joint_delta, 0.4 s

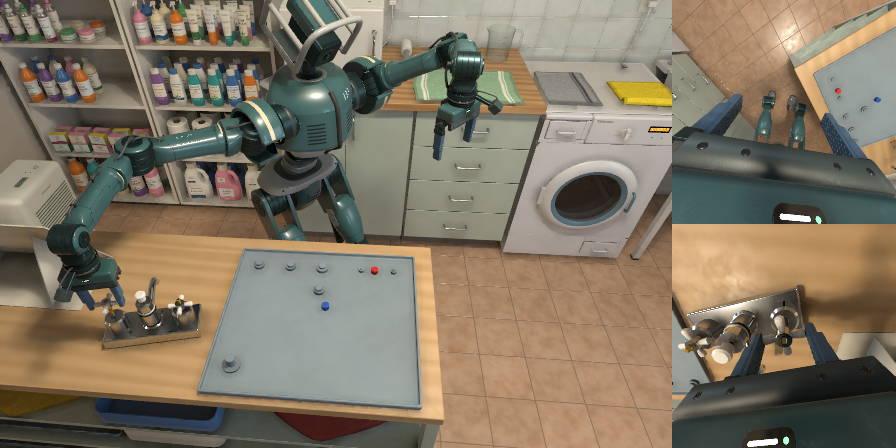R joints 64 107 -70 61 99 -90 -12, 184 -754 987, -1 1 -100, -55 -84 -1, 57. L joints 122 18 -96 69 -63 104 -127, 494 86 1191, 0 0 -100, 0 -100 0, 110. Torso joints 383. Base. Camera 1053 -779 1837, -56 48 -68, 66 75 -2

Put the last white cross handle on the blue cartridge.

R503501445511522550506485 B500500500
